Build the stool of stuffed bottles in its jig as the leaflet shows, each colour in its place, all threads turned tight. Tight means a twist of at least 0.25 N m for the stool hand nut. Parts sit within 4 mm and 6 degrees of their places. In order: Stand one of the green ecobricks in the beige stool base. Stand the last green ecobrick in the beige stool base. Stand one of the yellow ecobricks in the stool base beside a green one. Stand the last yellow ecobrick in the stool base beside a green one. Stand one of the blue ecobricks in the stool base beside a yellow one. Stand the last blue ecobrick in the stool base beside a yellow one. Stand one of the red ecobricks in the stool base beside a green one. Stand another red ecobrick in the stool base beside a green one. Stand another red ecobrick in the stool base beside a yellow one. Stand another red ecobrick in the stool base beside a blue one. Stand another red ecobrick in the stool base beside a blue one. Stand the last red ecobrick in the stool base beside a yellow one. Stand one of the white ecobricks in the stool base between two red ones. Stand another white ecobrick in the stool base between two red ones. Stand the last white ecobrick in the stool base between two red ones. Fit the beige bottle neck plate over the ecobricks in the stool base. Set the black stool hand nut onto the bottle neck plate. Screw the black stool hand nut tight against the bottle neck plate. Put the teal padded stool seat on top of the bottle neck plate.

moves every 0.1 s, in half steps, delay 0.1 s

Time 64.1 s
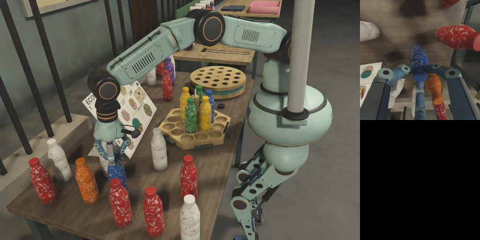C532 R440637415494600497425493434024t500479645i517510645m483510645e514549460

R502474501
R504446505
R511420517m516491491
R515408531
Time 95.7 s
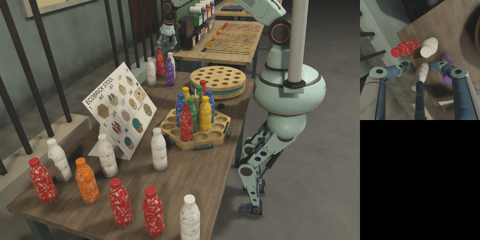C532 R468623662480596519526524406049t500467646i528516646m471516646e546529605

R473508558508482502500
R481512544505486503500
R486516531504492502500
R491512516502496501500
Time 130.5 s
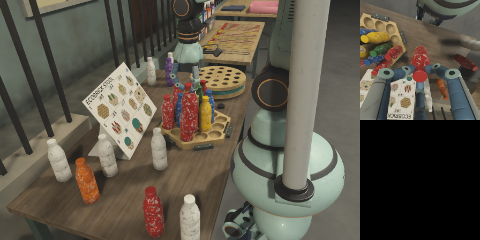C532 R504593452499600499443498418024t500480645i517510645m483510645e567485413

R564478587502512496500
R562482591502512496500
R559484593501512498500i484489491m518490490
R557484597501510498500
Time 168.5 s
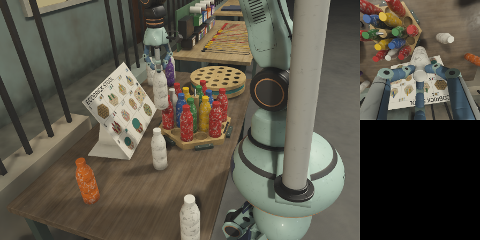C532 R476589489500600500419500441024t500480645i517510645m482510645e535491437

R556474548501488498500
R541480538501492498500
R527486526501494498500
R512494511
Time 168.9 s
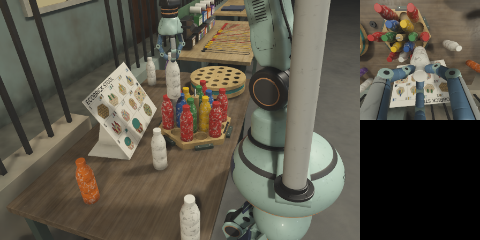C532 R487584498500600500424500435024t500480645i517510645m482510645e539490437

hold
R500498500i482491490m519491490
hold
hold
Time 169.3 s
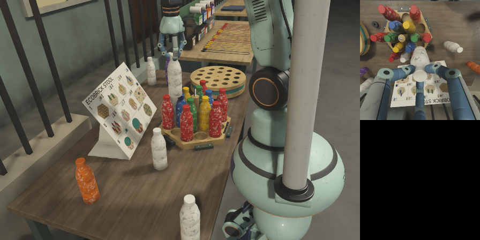C532 R488583499500600500425500434024t500480645i517510645m482510645e540489437

hold
R500522500
R501546498499500502500
R499566497
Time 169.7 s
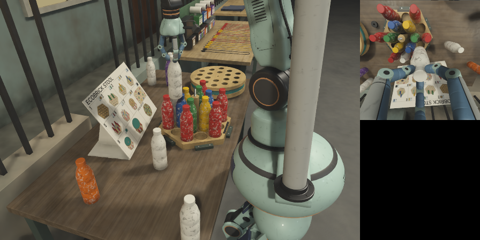C532 R488587499500600500425500434024t500481645i517510645m482510645e539490438

R501580498
R501590498
R501594498
R501594498
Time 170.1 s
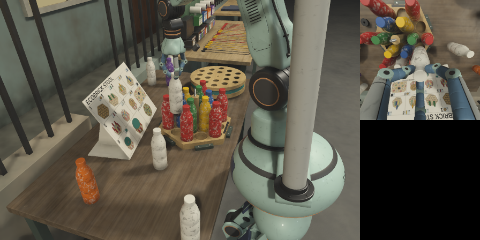C532 R488605499500600500425500434024t500481645i517510645m482510645e534493443

R501592498
R501580498
R501564498
R500550500
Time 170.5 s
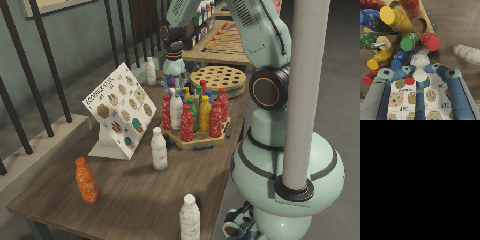C532 R488624499500600500425500434024t500481645i517510645m482510645e527498452

R500540500
R500530500
R501524498
R501514498
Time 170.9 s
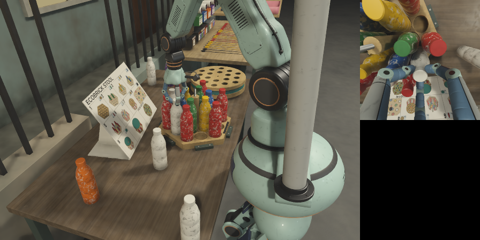C532 R488633499500600500425500434024t500481645i517510645m482510645e523502457

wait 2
Rt500509496i486493493m514493493
Rt500503499i495498498m505498498
Rt500499500i501500500m499500500
Rt500497500i502501500m498501500
Ri502501500
Rm499501500
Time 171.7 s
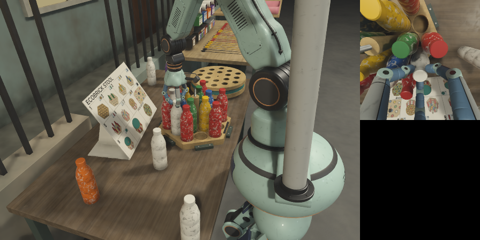C532 R489634499500600500425500434027t500479645i519511645m481511645e522503457

hold
hold
hold
hold
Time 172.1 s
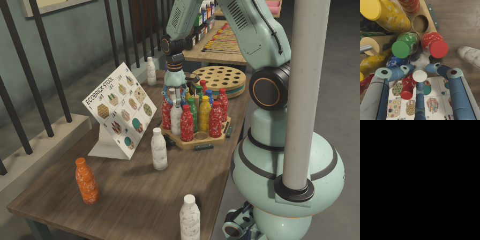C532 R489634499500600500425500434030t500477645i520511645m480512645e522503457

R497474496t500492501i506504501m494504501
R493448487t500491501i507505501m493504501
R485446456t500492501i507504501m493504501
R476460423498500499500t500496501
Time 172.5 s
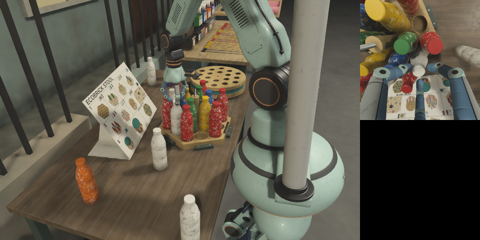C532 R488628498499600500425500434040t500472646i524514646m476514646e524500454

R466482402i503501501
R463500396
R464506394t500499500
R463506396
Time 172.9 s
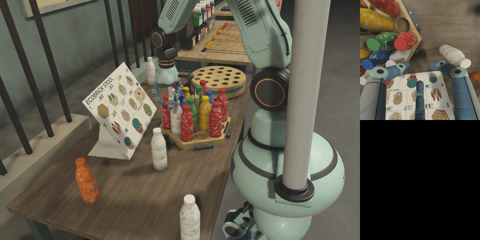C532 R481623478500600500425500434048t500468647i528516647m472516646e526496443

R466508402
R470508413
R478506436
R485504456
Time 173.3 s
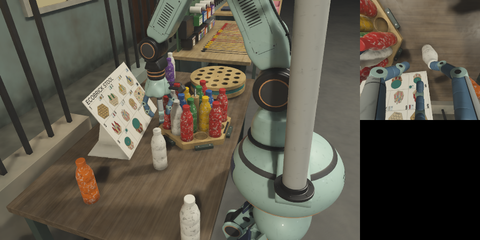C532 R474625457500600500425501434049t500467647i528516647m472516646e523495435

R493502480
R498500495
hold
Ri500501500
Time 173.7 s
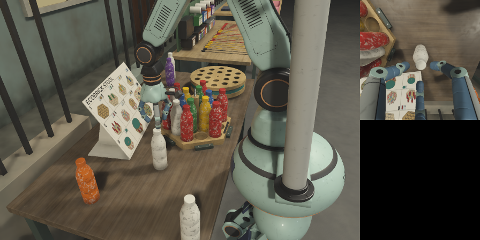C532 R472625451500600500425500434049t500467647i528516647m472516646e523495433

hold
hold
R498516499
R496534498t500505500i495497500m504498500
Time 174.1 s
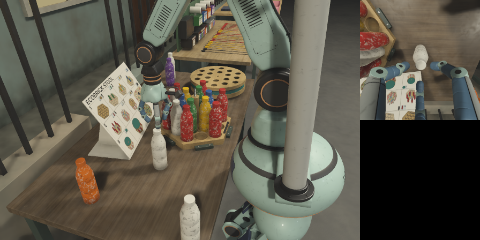C532 R472626451500600500425500434049t500467647i528517647m472516646e523495433

R496542498
R499538497t500505500m504498500
R501532498t500505500i495497500m504498500
R500526500t500505500i496497500m504498500
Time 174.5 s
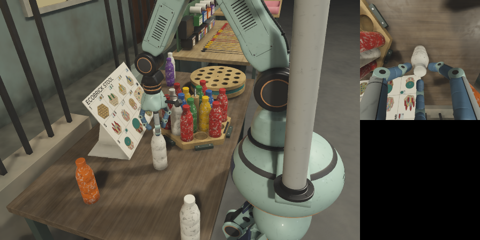C532 R472634450500600500425500434040t500472647i524514647m476514646e517498435

R500514500m504498500
Rt500504498i494496497m506496498
Rt500501500i499500500m501499500
Rt500504499i494497498m505497498
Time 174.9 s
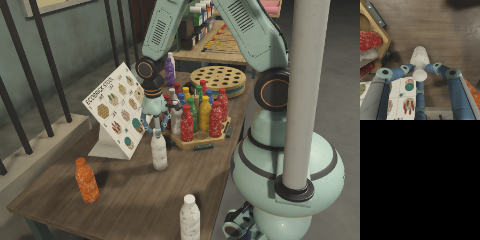C532 R472637450500600500425500434028t500477646i519511646m481511646e514500436

R500500500t500510497i487493495m512493495
Rt500516493i480488489m519489490
Rt500515493i481489489m519489489
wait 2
R500474500
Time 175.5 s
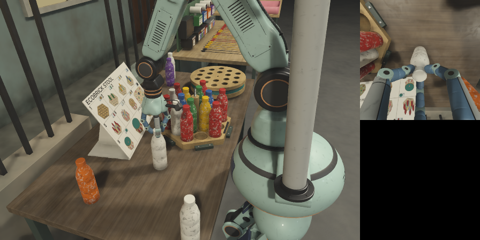C532 R472637450500600500425500434024t500480645i516510645m482510645e514500436

R502446501
R511418506
R522404510
R538398518
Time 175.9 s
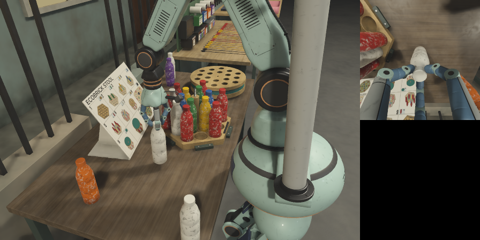C532 R473626451500600500425500434024t500479646i516510645m483510645e522495433

R550408525
R563418530
R572430535
R579436538
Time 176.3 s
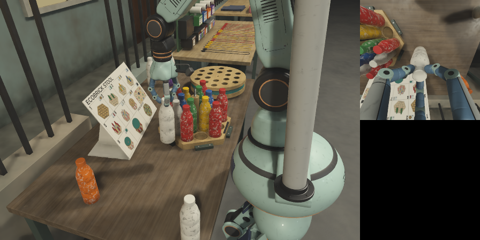C532 R483606456499600499425499434024t500479646i516510645m483510645e543487427

R582442542501500498500
R583446549
R581452555
R581458564
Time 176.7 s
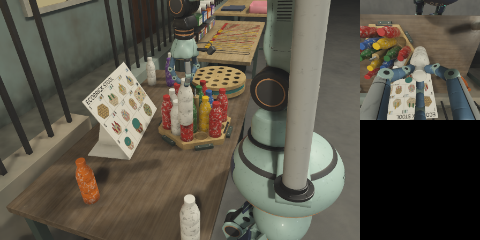C532 R501593465499600499425499434024t500479646i516510645m483510645e558485418

R579466572
R573476580
R569482587
R562490591
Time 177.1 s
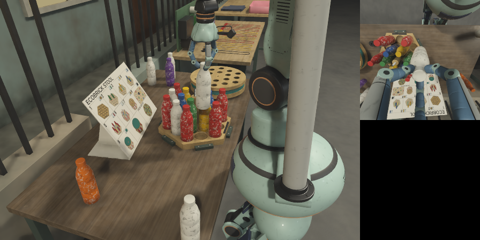C532 R518585480498600499425498434024t500480645i516510645m483510645e558485413

R559496593
R553500588
R547500578
R534500559
